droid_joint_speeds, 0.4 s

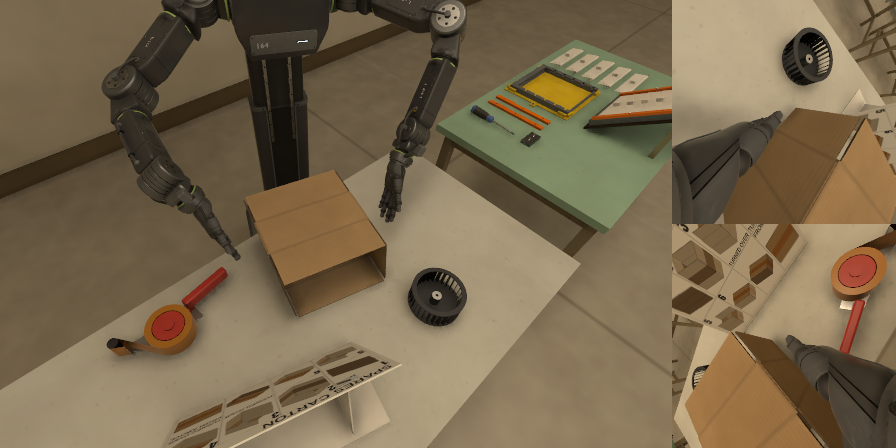R joints 60 45 -62 65 104 -59 84, 636 -211 225, 8 96 -26, 41 -27 -87, 22, tips 46 87 63, 22 118 85, 4 126 89, -15 122 82, -34 104 70. L joints 91 42 -131 89 -35 4 -91, 592 129 172, 32 -93 -18, -34 -29 89, 27, tips 47 -87 63, 23 -122 80, 4 -130 84, -14 -119 85, -33 -103 72. Torso joints 850. Base. Camera 1189 -190 893, -59 21 -78, 29 96 4

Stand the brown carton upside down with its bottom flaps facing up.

[-0.30, 0.15, 0.06, 0.29, 0.08, 0.55, -0.35, 0.72, 0.000, 0.000, 0.000, 0.000, 0.000, 0.000, 0.000, 0.000, 0.000, 0.000, 0.000, 0.000, 0.000, 0.000, 0.000, -0.08, -0.02, -0.12, 0.19, -0.16, -0.65, -0.18, 0.67, 0.000, 0.000, 0.000, 0.000, 0.000, 0.000, 0.000, 0.000, 0.000, 0.000, 0.000, 0.000, 0.000, 0.000, 0.000, 0.000, 0.000, 0.000, 0.000]
